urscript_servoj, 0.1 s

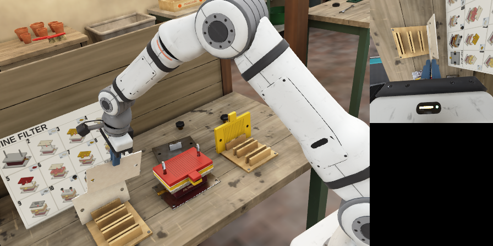R joints 62 34 93 2 34 -67, 365 -573 224, 17 -28 -94, 3 -96 29, 3. Torso joints 565. Base. Camera 498 213 771, -37 -78 -52, -86 49 -14
servoj([1.0884, 0.5953, 1.6148, 0.0320, 0.5945, -1.1683])
rq_move(249)
set_torso([0.565])
set_base([0.000, 0.000, 0.0000])

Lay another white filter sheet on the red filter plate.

servoj([1.1224, 0.4879, 1.8089, 0.0254, 0.3311, -1.1883])
rq_move(254)
set_base([0.000, 0.000, -0.0001])
